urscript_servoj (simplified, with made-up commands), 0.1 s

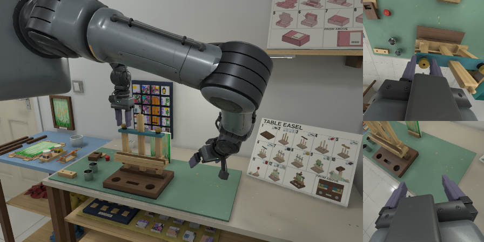R joints 60 65 -95 96 -22 16 50, 487 -238 204, 28 68 -68, 93 -38 0, 94. L joints 105 32 -127 116 -59 0 -169, 408 175 274, 0 0 -100, 37 -93 0, 38. Torso joints 605. Base. Camera -152 -757 605, 68 68 -29, 71 -71 0
right: servoj([1.0458, 1.1261, -1.6659, 1.6812, -0.3900, 0.2742, 0.8724])
right: rq_move(1)
left: servoj([1.8403, 0.5664, -2.2212, 2.0278, -1.0227, -0.0072, -2.9528])
left: rq_move(153)
set_torso([0.605])
set_base([0.000, 0.000, 0.0000])

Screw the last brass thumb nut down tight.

left: servoj([1.8381, 0.5683, -2.2178, 2.0276, -1.0260, -0.0082, -2.9278])
set_base([0.000, 0.000, -0.0001])
